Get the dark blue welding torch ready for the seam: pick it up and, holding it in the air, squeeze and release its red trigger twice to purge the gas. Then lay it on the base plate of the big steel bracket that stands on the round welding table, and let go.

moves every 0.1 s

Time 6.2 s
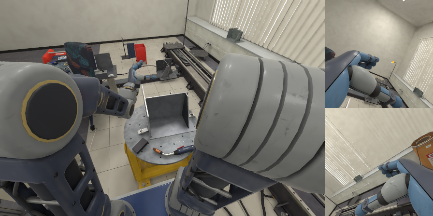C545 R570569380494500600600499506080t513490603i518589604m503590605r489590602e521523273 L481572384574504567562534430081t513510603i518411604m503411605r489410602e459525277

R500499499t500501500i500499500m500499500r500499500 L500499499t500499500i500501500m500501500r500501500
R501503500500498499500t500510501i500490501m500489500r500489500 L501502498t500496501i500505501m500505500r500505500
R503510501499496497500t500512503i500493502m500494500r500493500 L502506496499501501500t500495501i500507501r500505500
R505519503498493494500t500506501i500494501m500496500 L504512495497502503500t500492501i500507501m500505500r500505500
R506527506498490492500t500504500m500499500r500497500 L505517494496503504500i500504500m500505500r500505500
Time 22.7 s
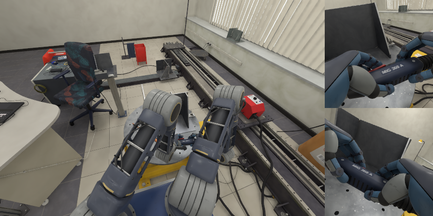C545 R544685360441578521485464592029t513517604i518560605m503558605r489556602e564584349 L530684358565574515516507401047t512487604i518428605m503428605r489432602e499573325

Lt500514500i500490500m501489500
Lt501509500m501495500
L500497499t501506500m500498500r500493500
L498490499t500505500i500498500m500498500r500493500
L496481499i500499500
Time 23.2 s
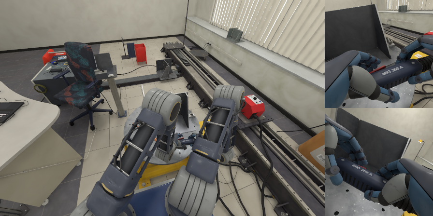C545 R544685360441578521485464592029t513517604i518560605m503558605r489556602e564583349 L530683358565574515515507401070t513501605i518419605m503420606r489420602e498571324

L493470498
R501497500501501500500 L489462496e486464481
R503499504500503499500 L481460494
R505502510499506499500 L472463491
R506506520498510499500 L467471490
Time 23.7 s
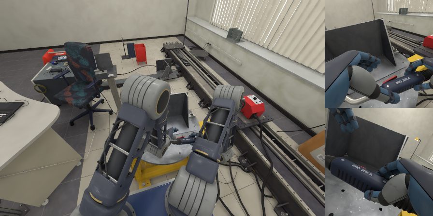C545 R546686363443578524491465593029t513517604i518560605m503558605r489556602e564584350 L520663355565574516516507401072t512503604i518418605m504418606r489418602e489553316

R504510529498512499500 L468479490
R498512535499510499500 L474485492
R491512536499507499500e482508512 L482490494
R487510537499505499500 L490495496
R485510536499504499500
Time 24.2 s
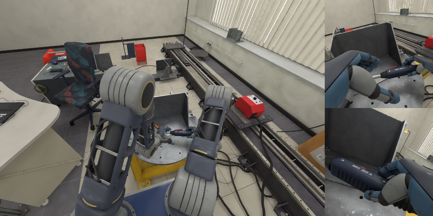C545 R543694383448580530505468595029t513517604i518560605m503558605r489556602e557588355 L510658352565574515515507401072t512503604i518418605m504418606r489418602e480546312

R486510535500504500500 L500499499
R486511532500504500500
R488512525
R489513518500501499500
R491514512
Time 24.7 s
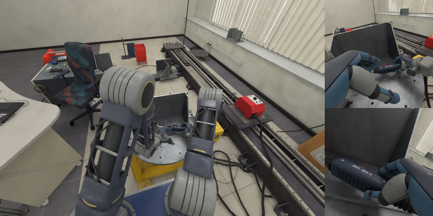C545 R536703397449580531509469595029t513517604i518560605m503558605r489556602e550594359 L510658352565574515515507401072t512503604i518418605m504418606r489418602e480546312

R492514508
R495513505
R497510503
R499505500
hold
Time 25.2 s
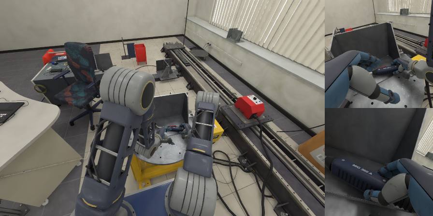C545 R534708400449580532509469595029t514517604i518560606m503558605r489556602e549600361 L510658352565574515515507401072t512503604i518418605m504418606r489418602e480546313

hold
hold
R498503499
R498506499t501526492i499485496m500495499r501497499
Rt500509498i500495499m500498500r500499500
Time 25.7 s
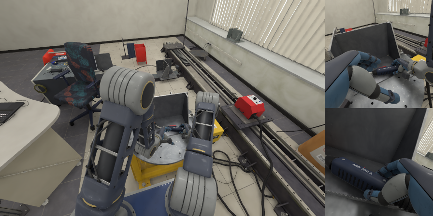C545 R534709400449580532509468594029t514517604i517561605m503558605r489556602e549601361 L510658352565574515515507401072t512503604i518418605m504418606r489418602e480546313

R498504499t500499500i500501500m500501500r500501500
Rt500497500i500503500m500503500r500503500
Rt500496500i500505500m500505500r500505500
Rt499487500i500515500m500514500r500512501
Ri500510500m500511500r500512500
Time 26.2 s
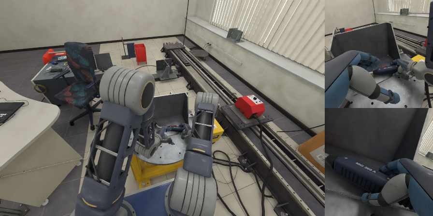C545 R534710400449580532509469594050t514507604i517572606m503569605r489566603e549602361 L510658352565574515515507401072t512503604i518418605m504418606r489418602e480546312

Rt499494500i500505500r500510500
Rt499500500
Rt499502500i500499500
R500498498t499500500i500501500m500502500r501503500
R500490496t500499500
